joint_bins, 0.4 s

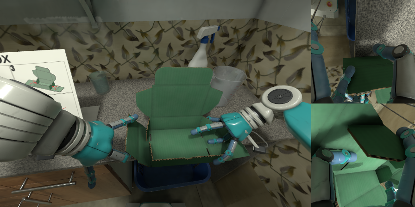R joints 5 10 -4 87 56 -93 -88, 345 -167 25, -10 70 -71, -3 71 71, 81, tips 0 -22 117, 70 0 121, 0 73 123, -78 0 120. L joints 56 41 -98 126 27 -65 -11, 288 101 86, 26 -26 -93, 55 83 -7, 46, tips 0 30 123, 91 0 113, 0 -30 123, -92 0 112. Torso joints 646. Base. Head 0 45. Camera 156 1 383, 71 0 -71, 0 -100 0

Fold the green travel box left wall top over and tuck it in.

128 128 128 128 128 128 128 181 128 138 131 128 128 128 128 128 128 129 128 129 130 129 136 124 150 140 129 91 128 128 128 128 128 128 128 128 127 128 128 128 128 128 128 128 128 128
